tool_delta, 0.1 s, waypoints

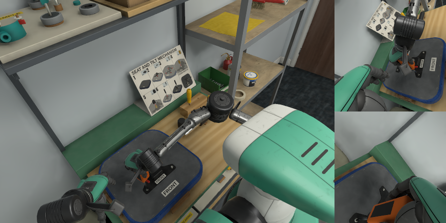R -174 771 458, 9 99 13, -81 -1 58, 35, tips 15 18 124, 20 68 125, 4 68 125, -11 68 121, -28 86 110. L -222 608 271, 0 100 1, -2 1 -100, 96, tips 15 12 123, 21 -106 124, 4 -106 125, -13 -107 122, -28 -104 102. Base. Camera 1027, -5 69 72, 100 8 0

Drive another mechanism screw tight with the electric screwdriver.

R501501508500500500484t504549480i500474490m501486494r500492498l500501499 L499499500500500500500 B500500500
